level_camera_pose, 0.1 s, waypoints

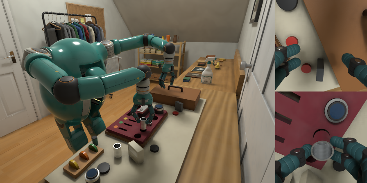R 19 405 634, 0 100 0, 100 0 0, 24, tips 0 -21 145, 12 21 147, -12 19 146. L 194 343 971, 0 100 0, 81 0 58, 62, tips 0 40 145, 12 -39 147, -12 -39 147. Base. Camera 508, -1 37 93, 100 2 0
R505601408500600500600500500024t500500500i500500500m500500500 L549586493500600500581500558062t500500500i500500500m500500500 B500500500

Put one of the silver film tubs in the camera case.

R505604408500600500600500500009t500507498i500491497m500496499 L549586493500600500581500558063 B500499500
